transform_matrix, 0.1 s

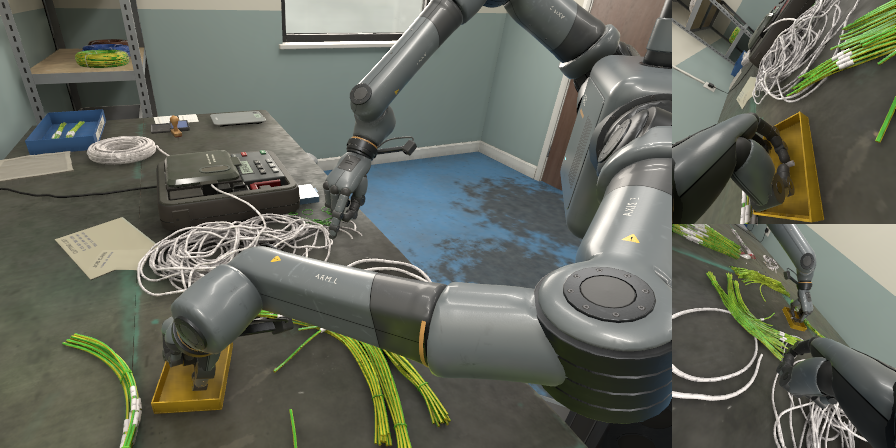R 511 88 89, 2 5 -100, 23 97 5, 0, tips 35 77 94, 30 110 121, 6 41 65, -13 37 59. L 587 482 8, 12 17 -98, -81 59 0, 0, tips 17 -34 107, 24 -50 109, 6 -44 66, -13 -42 59. Camera 243 784 501, 34 -80 -49, -92 -40 2
right matrix: -0.974 0.226 0.023 0.511 0.227 0.973 0.047 0.088 -0.012 0.051 -0.999 0.089; gripper: 0.000; thumb: 0.035 0.077 0.094; index: 0.030 0.110 0.121; middle: 0.006 0.041 0.065; ring: -0.013 0.037 0.059
left matrix: -0.575 -0.809 0.119 0.587 -0.791 0.588 0.170 0.482 -0.207 0.004 -0.978 0.008; gripper: 0.000; thumb: 0.017 -0.034 0.107; index: 0.024 -0.050 0.109; middle: 0.006 -0.044 0.066; ring: -0.013 -0.042 0.059

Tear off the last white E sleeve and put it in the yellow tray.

right index: 0.029 0.110 0.121; middle: 0.006 0.041 0.064; ring: -0.013 0.037 0.060
left matrix: -0.576 -0.809 0.119 0.587 -0.791 0.588 0.170 0.482 -0.207 0.004 -0.978 0.008; thumb: 0.017 -0.032 0.107; index: 0.024 -0.051 0.109; ring: -0.013 -0.040 0.059
